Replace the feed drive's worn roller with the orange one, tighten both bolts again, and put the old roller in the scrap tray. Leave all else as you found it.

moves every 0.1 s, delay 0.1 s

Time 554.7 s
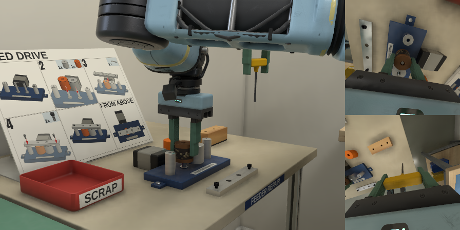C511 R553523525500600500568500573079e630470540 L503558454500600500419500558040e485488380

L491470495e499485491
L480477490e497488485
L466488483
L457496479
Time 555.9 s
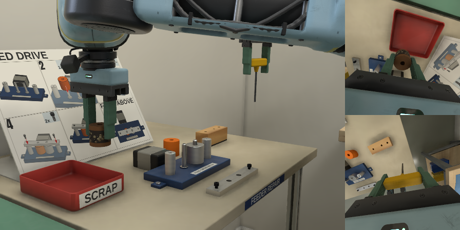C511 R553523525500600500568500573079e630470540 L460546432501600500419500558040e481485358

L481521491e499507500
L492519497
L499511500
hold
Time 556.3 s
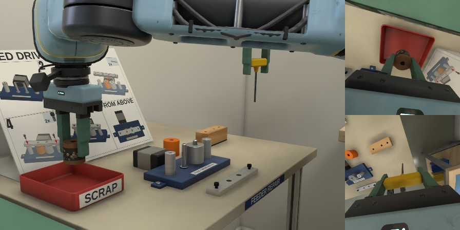C511 R553523525500600500568500573079e630470540 L451554428500600500419500558040e481488357

hold
hold
L500508500
L500517500
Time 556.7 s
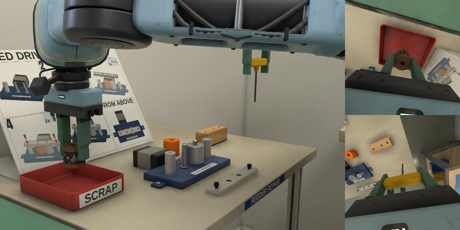C511 R553523525500600500568500573079e630470540 L451555428500600500419500558040e481489357

L500522500
L500521500
L500518500
L500513500
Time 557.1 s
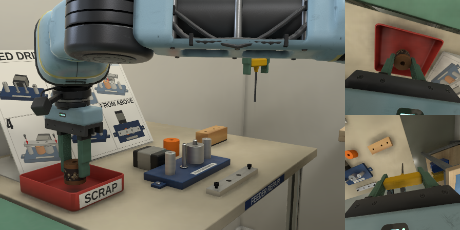C511 R553523525500600500568500573079e630470540 L451564428500600500419500558040e481493358

L500508500
L500505500500500500520
hold
L500501500
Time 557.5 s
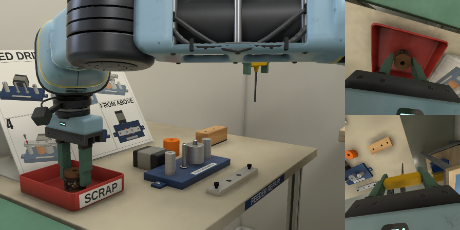C511 R553523525500600500568500573079e630470540 L451567428500600500419500558052e481495358

hold
hold
hold
L500486500
L501471500500500500505
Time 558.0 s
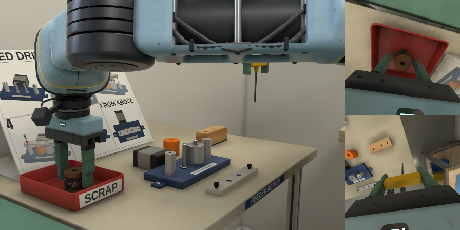C511 R553523525500600500568500573079e630470540 L451567428500600500419500558060e481495359

L502458502
L505456506500500500497
L515468520
L525486534
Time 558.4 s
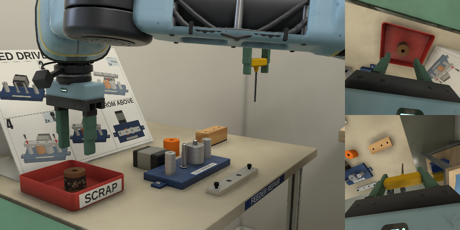C511 R553523525500600500568500573079e630470540 L452550430500600501418500558062e481488358

L530498542e505495535
L531500544
L531500543
L531500542
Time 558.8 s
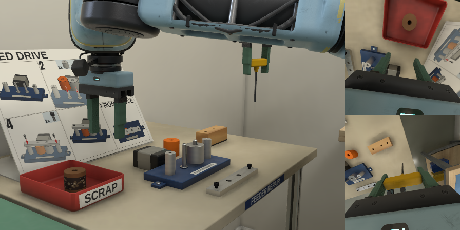C511 R553523525500600500568500573079e630471540 L465548448500600500419500558062e483485371

L531500542
L531500543
L531500543
L531500542
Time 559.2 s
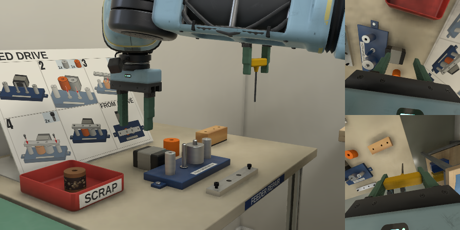C511 R553523525500600500568500573079e630470540 L478548466500600500419500558062e488486388

L531501542
L531502541
L527507537
L522512531
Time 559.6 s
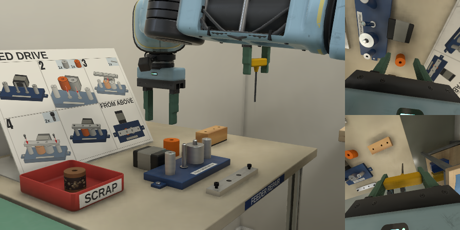C511 R553523525500600500568500573079e630470540 L491549484500600500419500558062e499488405

L513516518
L505518507
L499512501
L500504500500500500500
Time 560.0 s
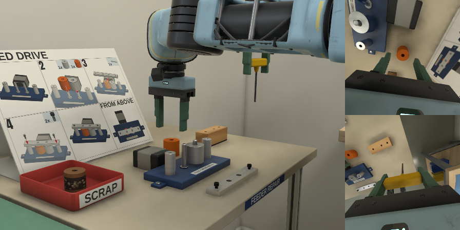C511 R553523525500600500568500573079e630471540 L496556491500600500419500558062e507493414

hold
hold
hold
L499500500
hold
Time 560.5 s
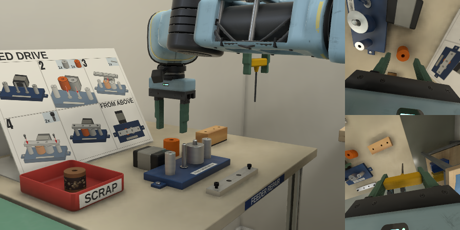C511 R553523525500600500568500573079e630471540 L496556491500600500419500558062e507493414

L500502500
L501509502
L501516504
L501520504
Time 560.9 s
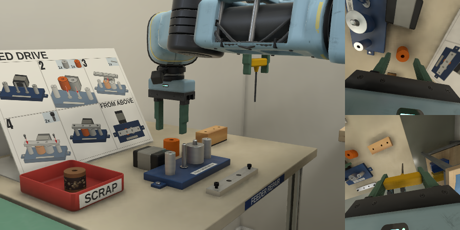C511 R553523525500600500568500573079e630470540 L496557491500600500419500558062e508494415

L501521502
L500519500
L500516500
L500509500
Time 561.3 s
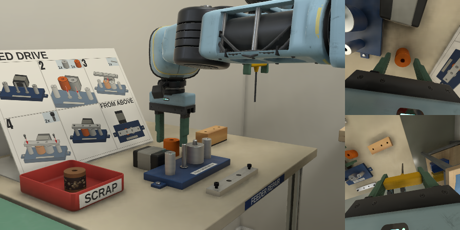C511 R553523525500600500568500573079e630471540 L496566492500600500419500558062e510499417

hold
hold
L500500500500500500460
L500500500500500500460
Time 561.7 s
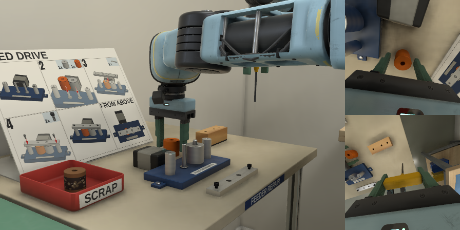C511 R553523525500600500568500573079e630471540 L496568492500600500419500558062e510500417

L500500500500500500460
L500500500500500500460
L500500500500500500490
L500500500500500500490
L500500500500500500490
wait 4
L500485500
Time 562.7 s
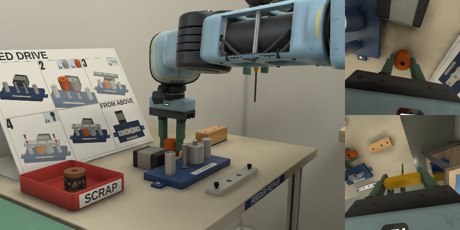C511 R553523525500600500568500573079e630471540 L496568492500600500419500558039e510500417

L500468499
L501454496
L502452491
L503464480e479471477
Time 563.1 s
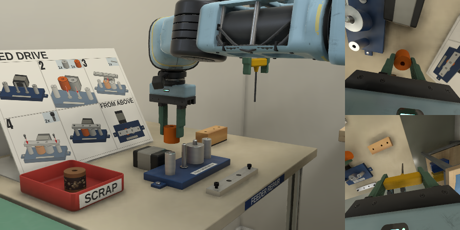C511 R553523525500600500568500573079e630471540 L496557491500600500419500558039e508494415

L506481468e471479467
L508491459
L509496451
L509499448
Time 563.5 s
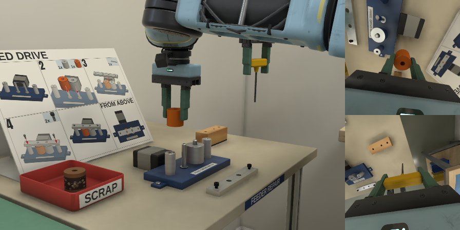C511 R553523525500600500568500573079e630471540 L499546479499600500419499558039e497484402

L509501449
L508504457
L505509470
L503510484
